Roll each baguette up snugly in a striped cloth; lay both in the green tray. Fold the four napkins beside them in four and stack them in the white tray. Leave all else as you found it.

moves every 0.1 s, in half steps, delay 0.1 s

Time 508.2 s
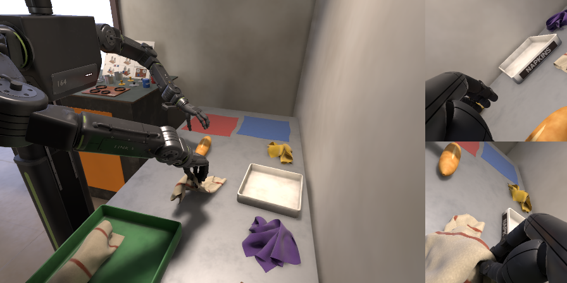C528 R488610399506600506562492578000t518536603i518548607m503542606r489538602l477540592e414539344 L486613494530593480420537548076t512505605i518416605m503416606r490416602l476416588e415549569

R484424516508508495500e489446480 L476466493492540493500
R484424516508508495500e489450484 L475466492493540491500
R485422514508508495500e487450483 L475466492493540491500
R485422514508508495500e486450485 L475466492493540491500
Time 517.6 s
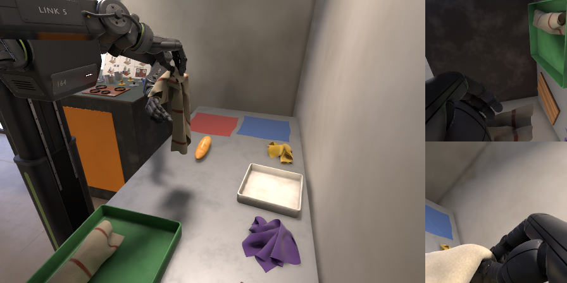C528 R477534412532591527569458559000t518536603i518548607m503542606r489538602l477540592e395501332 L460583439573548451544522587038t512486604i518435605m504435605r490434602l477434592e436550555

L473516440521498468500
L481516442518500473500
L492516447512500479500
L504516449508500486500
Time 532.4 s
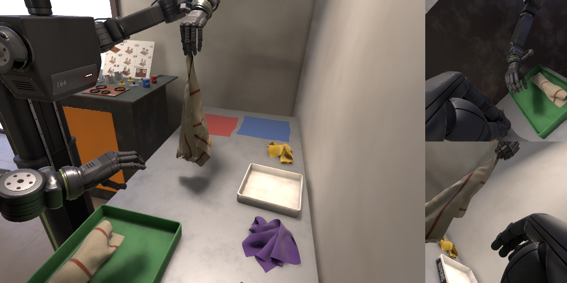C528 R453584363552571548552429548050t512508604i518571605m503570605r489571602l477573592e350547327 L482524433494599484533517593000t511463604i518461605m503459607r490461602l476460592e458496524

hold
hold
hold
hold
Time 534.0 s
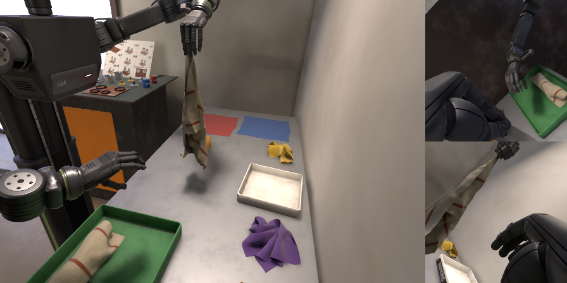C528 R454584363552571548552429548050t512508604i518571605m503570605r489571602l477573592e350547327 L482524433494599484533517593000t511463604i518461605m503459607r490461602l476460592e458496524

hold
hold
hold
hold
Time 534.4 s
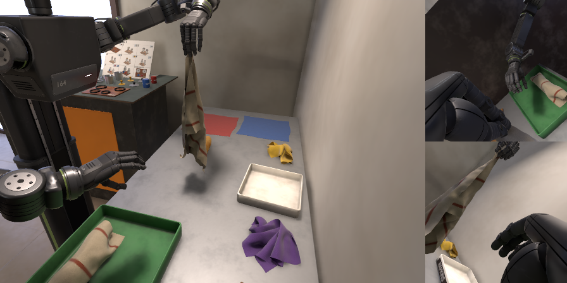C528 R454584363552571548552429548050t512508604i518571605m503570605r489571602l477573592e350547327 L482524433494599484533517593000t511463604i518461605m503459607r490461602l476460592e458496524

hold
hold
hold
hold
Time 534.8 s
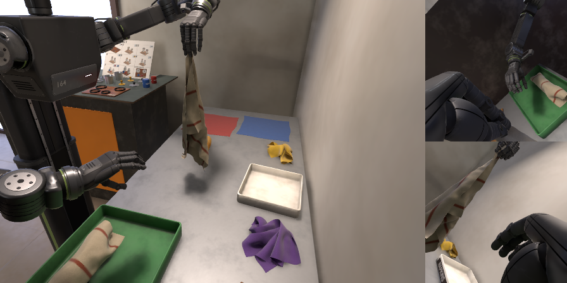C528 R454584363552571548552429548050t512508604i518571605m503570605r489571602l477573592e350547327 L482524433494599484533517593000t511463604i518461605m503459607r490461602l476460592e458496524

hold
hold
hold
hold
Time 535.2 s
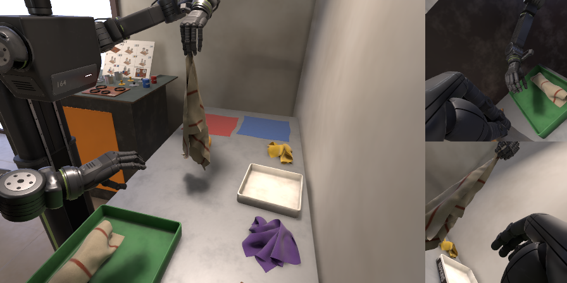C528 R454584363552571548552429548050t512508604i518571605m503570605r489571602l477573592e350547327 L482524433494599484533517593000t511463604i518461605m503459607r490461602l476460592e458496524

hold
hold
hold
hold
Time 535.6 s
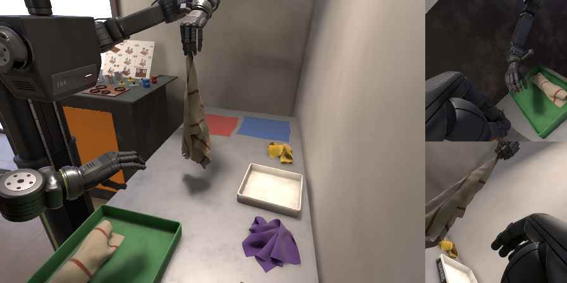C528 R454584363552571548552429548050t512508604i518571605m503570605r489571602l477573592e350547327 L482524433494599484533517593000t511463604i518461605m503459607r490461602l476460592e458496524

hold
hold
hold
hold
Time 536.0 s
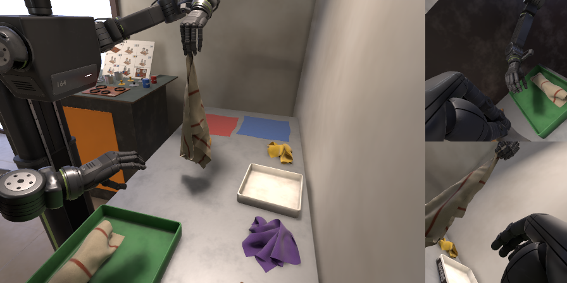C528 R454584363552571548552429548050t512508604i518571605m503570605r489571602l477573592e350547327 L482524433494599484533517593000t511463604i518461605m503459607r490461602l476460592e458496524

hold
hold
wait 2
Rt500501500m500499500l500499500
R501498505498498499500t500502500r500496500l500496500e502510504 L496498502
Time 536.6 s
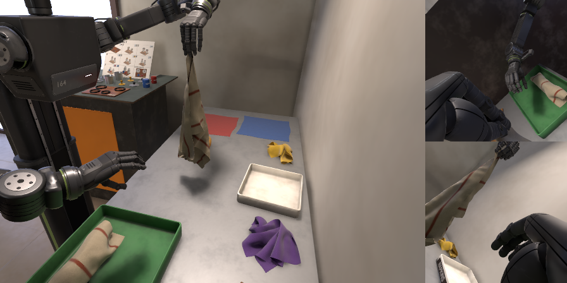C528 R454584363552571548552429548050t512508604i518571605m503570605r489571602l477573592e350547327 L482524433494599484533517593000t511463604i518461605m503459607r490461602l476460592e458496524

R504496509497496501500t501511500i500495500m500497500e507514504 L494498503500502500500
R510494515496494502500t500502500i500498500r500498500l500499500e517516503 L487500502
R517492519492490505500t500506500i500497500m500497500r500499500l499500500e525514501 L483500502500504500500
R525490529491488507500t500498500m500499500e536518502 L478500501498506499500
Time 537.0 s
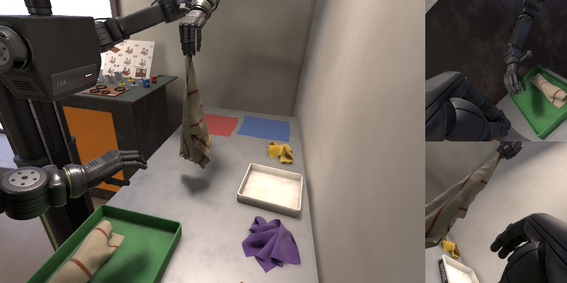C528 R455584365550572548551431551042t513514604i517568606m504568605r489568602l477569592e351549327 L481525433494599484534517592000t511463604i518461605m503459607r490461602l476460592e458496524

R531488534489484507500t500498500l500499500e546522504 L472498500498508499500
R535486539489482507500 L469498501500510500500
R538484541487480506500 L467498501500510500500
R537484543486480508500 L465500500500510500500
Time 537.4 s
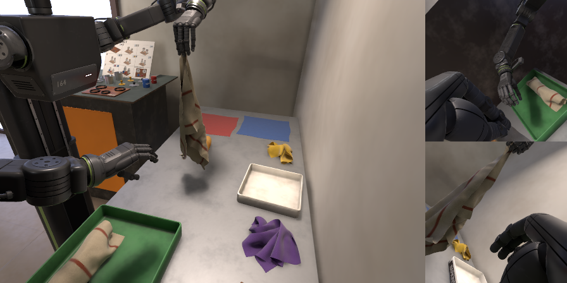C528 R460582370542577548549436559042t513512604i517567606m504567605r489567602l477569592e358552328 L477524433494599484539517591000t511463604i518461605m503459607r490461602l476460592e458496525

R537484543486480508500 L465500500500510500500
R537484543488480509500 L465500500499510502500
R539484544488480509500 L466498499499510502500
R539484544486480508500 L466498499499510502500e499494497
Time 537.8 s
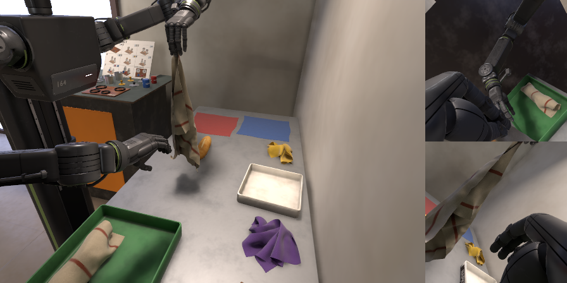C528 R466580377533582547544443569042t513512604i517567606m504567605r489567602l477569592e369554329 L472525432493599484544517588000t511463604i518461605m503459607r490461602l476460592e458496526

R539484544486480508500 L466498499500510500500
R539486544486480508500 L463498499500510500500
R538486546486480508500 L465498500500510500500
R535486546487480511500 L468498500500510500500
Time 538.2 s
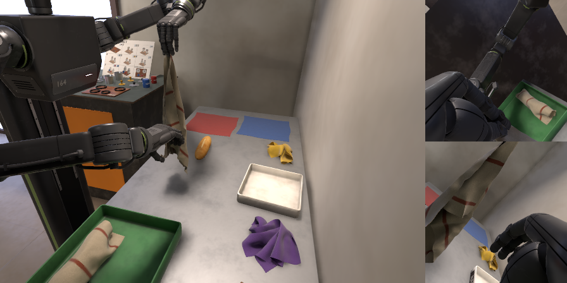C528 R473579384523587544538451578042t513512604i517567606m504567605r489567602l477569592e382555332 L466524432492599485549517586000t511463604i518461605m503459607r490461602l476460592e457495526

R533488550487480511500 L472500500500508500500
R529490554487480513500e579484531 L478500498500506500500e508514495
R525494559488480516500e578476532 L484500500500506500500e508518495
R521496563487480518500 L488498500e508516495
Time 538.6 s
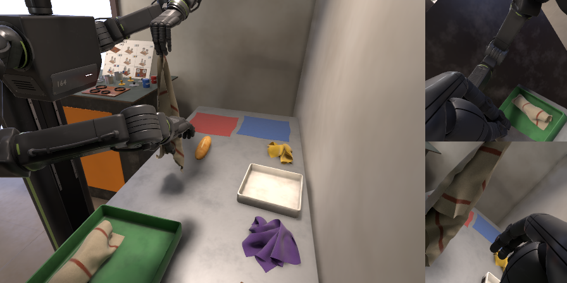C528 R478577392511591539531459586042t513512604i517567606m504567605r489567602l477569592e395554337 L462525431491599486552517584000t511463604i518461605m503459607r490461602l476460592e458495526

R517498566488480521500
R515498569487478522500 L495498501
R512500570487478522500e577474555
R512500570487480522500e576466556
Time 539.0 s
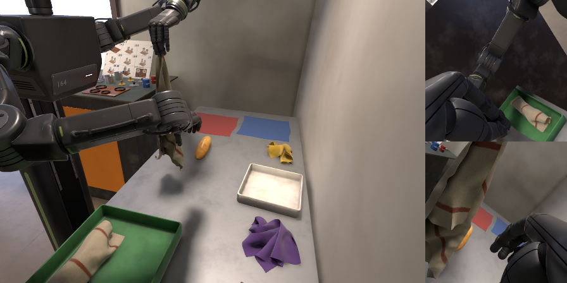C528 R481577403495594533524469592042t513512604i517567606m504567605r489567602l477569592e408550343 L461524431491599486554517583000t511463604i518461605m503459607r490461602l476460592e458497525

R511500567488482521500e570460555
R510500557492484518500e562460553
R507500548494486515500e553464548
R505500535494490510500e540468538
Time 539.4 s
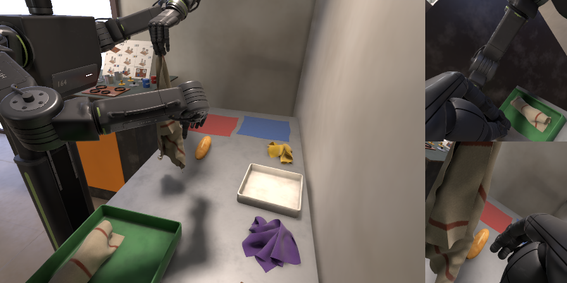C528 R483578413480594526517477596042t513512604i517567606m504567605r489567602l477569592e420544352 L461524432491599486554517583000t511463604i518461605m503459607r490461602l476460592e458497525

R502498524496492507500e528480531
Re518484517
R500498504499498502500
hold
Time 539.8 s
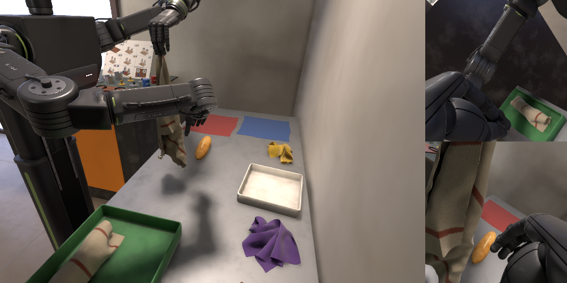C528 R484578417475594523514480597042t513512604i517567606m504567605r489567602l477569592e425540357 L461524432491599486554517583000t511463604i518461605m503459607r490461602l476460592e458497525

hold
hold
hold
hold
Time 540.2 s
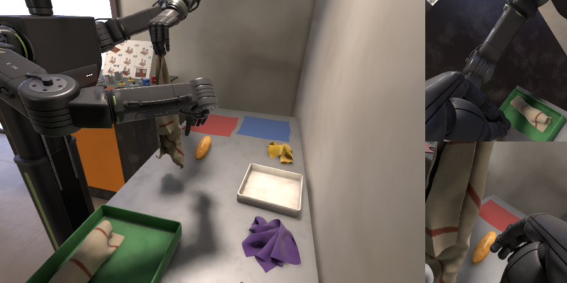C528 R484578417475594523514480597042t513512604i517567606m504567605r489567602l477569592e425539357 L461524431491599486554517583000t511463604i518461605m503459607r490461602l476460592e458497525

hold
R497500498
hold
hold
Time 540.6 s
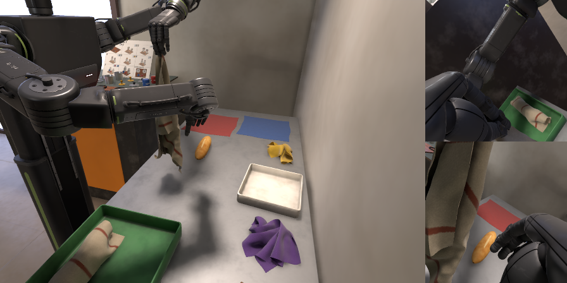C528 R484578417475594523514480597042t513512604i517567606m504567605r489567602l477569592e425539357 L461524432491599486554517583000t511463604i518461605m503459607r490461602l476460592e458497525

hold
hold
hold
hold
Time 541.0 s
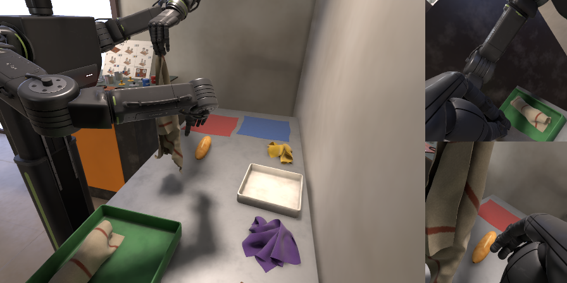C528 R484578417475594523514480597042t513512604i517567606m504567605r489567602l477569592e425540357 L461524432491599486554517583000t511463604i518461605m503459607r490461602l476460592e458497525

hold
hold
hold
hold
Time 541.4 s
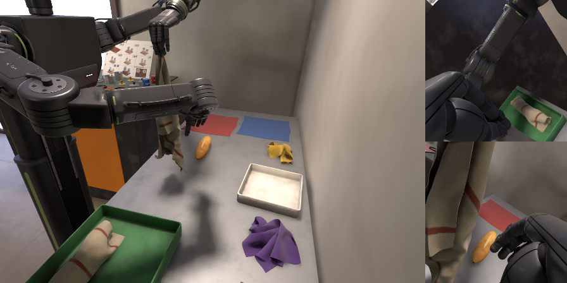C528 R484578417475594523514480597042t513512604i517567606m504567605r489567602l477569592e425540357 L461524432491599486554517583000t511463604i518461605m503459607r490461602l476460592e458497525

hold
R496498502499498497500
R492500505499494497500
R490504508500486496500e509492512
R487506511501480494500e515480514
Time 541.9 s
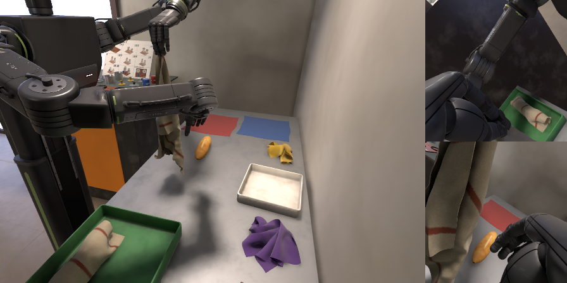C528 R483578417475594522512480597042t513512604i517567606m504567605r489567602l477569592e425539357 L461524431491599486554517583000t511463604i518461605m503459607r490461602l476460592e458497525

R486508512501476491500e516480516
R486506512501476491500e516478516
R487506511500478493500e513484517
R490504508499484495500e512484514
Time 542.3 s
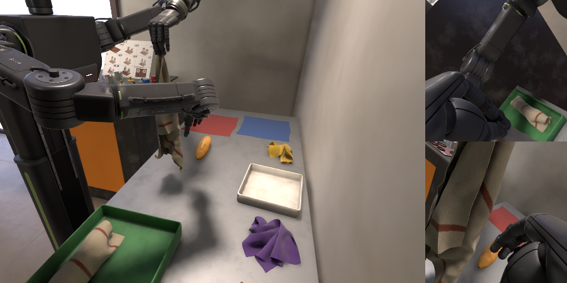C528 R482580419477595519498479598042t513512604i517567606m504567605r489567602l477569592e427537359 L461524432491599486554517583000t511463604i518461605m503459607r490461602l476460592e458497525

R492502505
hold
hold
hold
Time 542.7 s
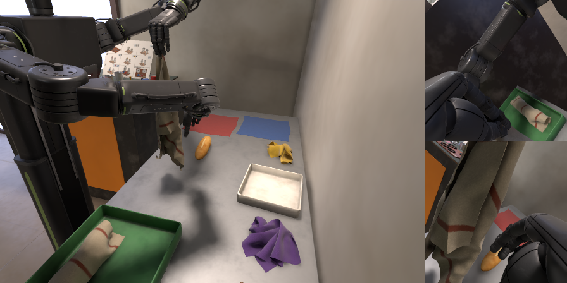C528 R481580420477596518492480598042t513512604i517567606m504567605r489567602l477569592e428534360 L461524432491599486554517583000t511463604i518461605m503459607r490461602l476460592e458497525

hold
hold
hold
hold
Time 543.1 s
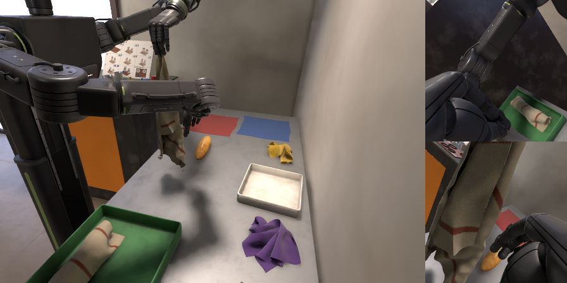C528 R481580420477596518492480598042t513512604i517567606m504567605r489567602l477569592e428534360 L461524432491599486554517583000t511463604i518461605m503459607r490461602l476460592e458497525

hold
hold
hold
hold
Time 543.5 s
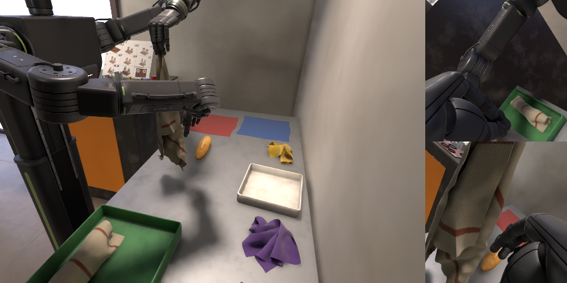C528 R481580420477596518493480598042t513512604i517567606m504567605r489567602l477569592e428534360 L461524432491599486554517583000t511463604i518461605m503459607r490461602l476460592e458497525

hold
hold
hold
hold
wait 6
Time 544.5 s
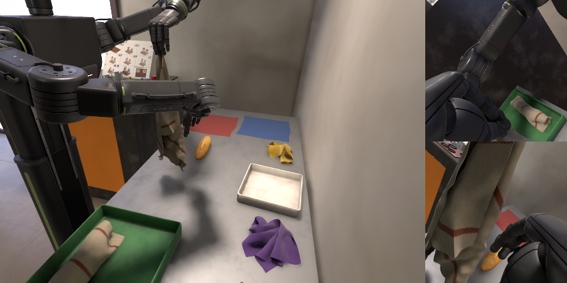C528 R481580420477596518493480598042t513512604i517567606m504567605r489567602l477569592e428534360 L461524432491599486554517583000t511463604i518461605m503459607r490461602l476460592e458497525

hold
hold
hold
hold
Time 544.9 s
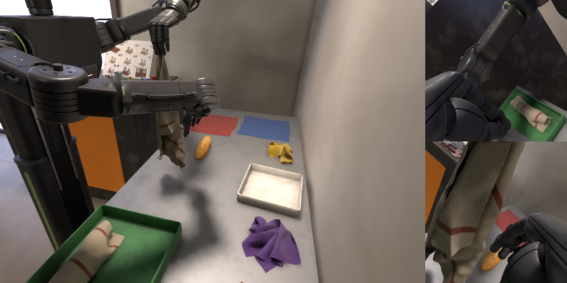C528 R481580420477596518493480598042t513512604i517567606m504567605r489567602l477569592e428534360 L461524432491599486554517583000t511463604i518461605m503459607r490461602l476460592e458497525

hold
hold
hold
hold
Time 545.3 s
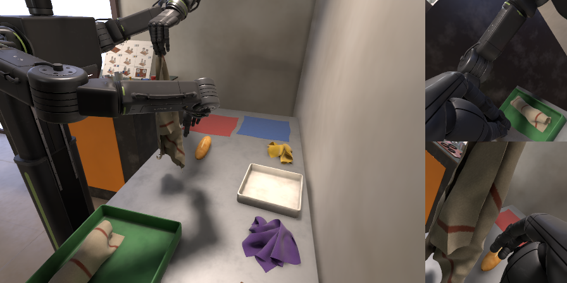C528 R481580420477596518493480598042t513512604i517567606m504567605r489567602l477569592e428534360 L461524432491599486554517583000t511463604i518461605m503459607r490461602l476460592e458497525

hold
hold
hold
hold
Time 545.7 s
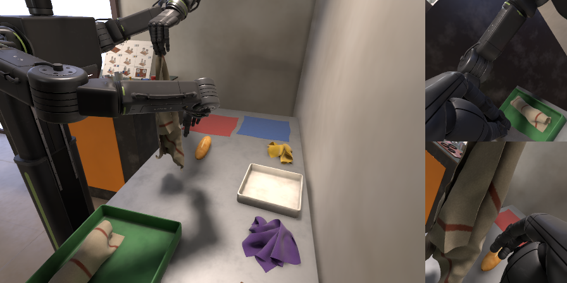C528 R481580420477596518493480598042t513512604i517567606m504567605r489567602l477569592e428534360 L461524432491599486554517583000t511463604i518461605m503459607r490461602l476460592e458497525

hold
hold
hold
hold
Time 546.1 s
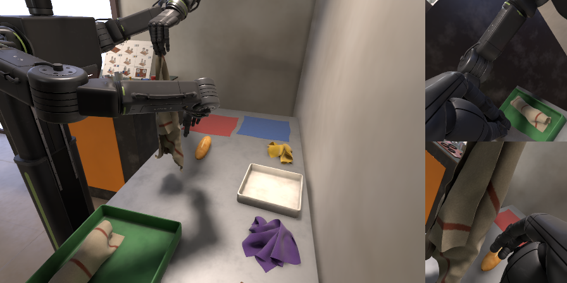C528 R481580420477596518493480598042t513512604i517567606m504567605r489567602l477569592e428534360 L461524432491599486554517583000t511463604i518461605m503459607r490461602l476460592e458497525

hold
hold
hold
hold
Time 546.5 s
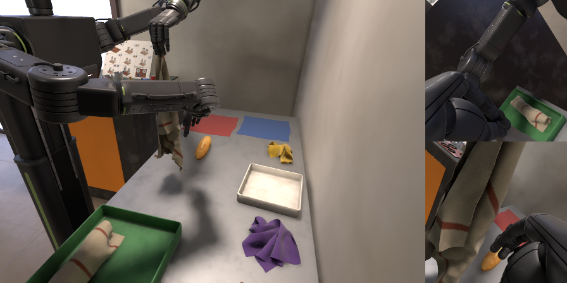C528 R481580420477596518493480598042t513512604i517567606m504567605r489567602l477569592e428534360 L461524432491599486554517583000t511463604i518461605m503459607r490461602l476460592e458497525

hold
hold
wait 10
R498500496501502498500
R496500491502504497500
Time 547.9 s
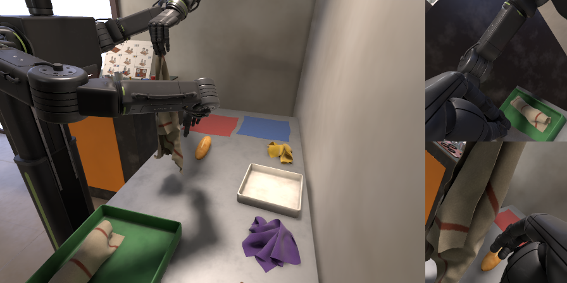C528 R481580420477596518493480598042t513512604i517567606m504567605r489567602l477569592e428534360 L461524432491599486554517583000t511463604i518461605m503459607r490461602l476460592e458497525

R496502479504510493500
R498504468506514490500
R498508457509520484500
R498510448513526482500
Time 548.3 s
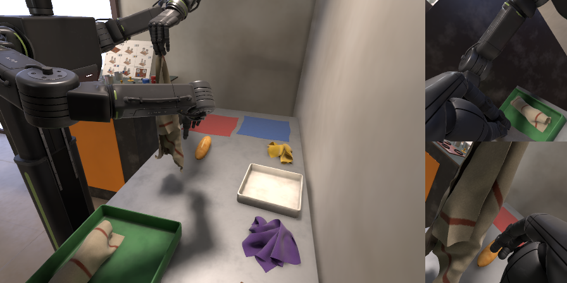C528 R481581417483596521497478598042t513512604i517567606m504567605r489567602l477569592e426535356 L461524432491599485554517583000t511463604i518461605m503459607r490461602l476460592e458497525

R495514441514530480500
R491516437514532480500
R483520439516532481500e425522437
R473522440517532482500
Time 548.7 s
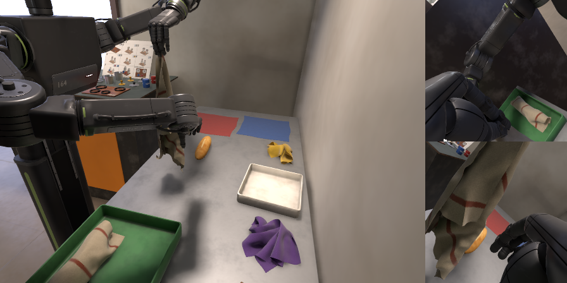C528 R481583407498595530511470595042t513512604i517567606m504567605r489567602l477569592e416539345 L461524431491599486554517583000t511463604i518461605m503459607r490461602l476460592e458497525

R459528443518534485500
R449534444518534485500
R438536447519534488500
R433538449520534489500
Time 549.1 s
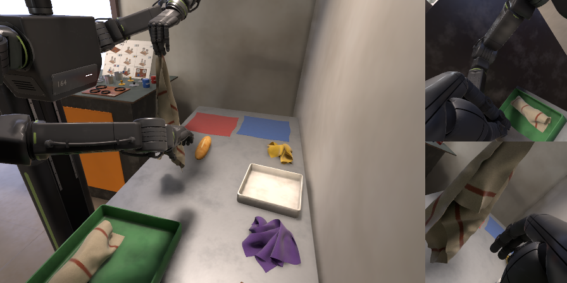C528 R475588398513591539526459587042t513512604i517567606m504567605r489567602l477569592e400543335 L461524431491599486554517583000t511463604i518461605m503459607r490461602l476460592e458497525

R429540451522534490500
R428542453522534490500
R430542454521532492500
R433540456519530491500e395534496
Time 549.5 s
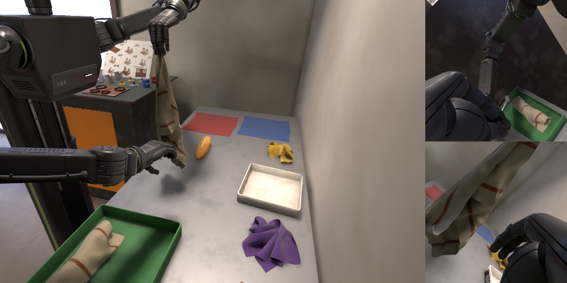C528 R464595390527585546539447575042t513512604i517567606m504567605r489567602l477569592e381548328 L461524431491599486554517583000t511463604i518461605m503459607r490461602l476460592e458497525

R442534461517528491500e407534503
R449530468513524494500e420532509
R463522476510518494500e444524509
R474514485508512498500e463518508
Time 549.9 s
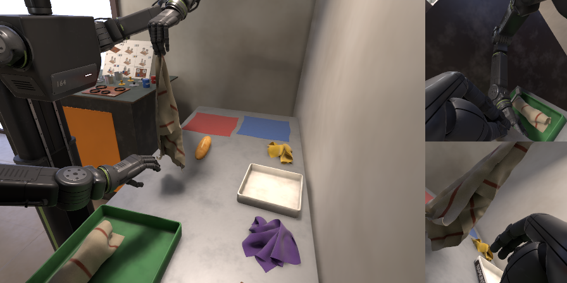C528 R455600383538579548547438563042t513512604i517567606m504567605r489567602l477569592e364553328 L461524431491599486554517583000t510463604i518461605m503459607r490461602l476460592e458497525

R485508494
hold
hold
R499498502
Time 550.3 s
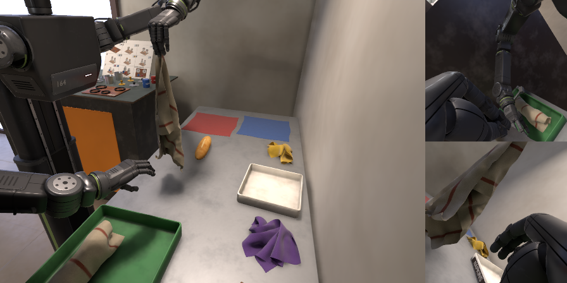C528 R453602381541577549549436559042t513512604i517567606m504567605r489567602l477569592e359555329 L461524431491599486554517583000t510463604i518461605m503459607r490461602l476460592e458497525

hold
hold
hold
hold
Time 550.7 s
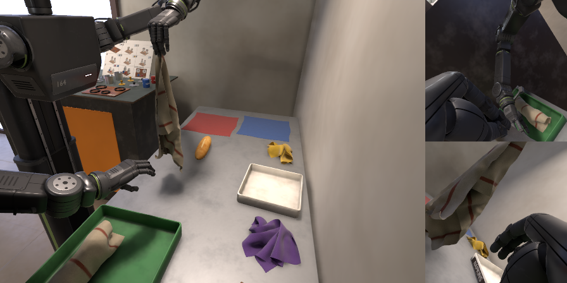C528 R453602381541577549549436559042t513512604i517567606m504567605r489567602l477569592e359555329 L461524431491599486554517583000t510463604i518461605m503459607r490461602l476460592e458497525

R500498504
hold
hold
hold
hold
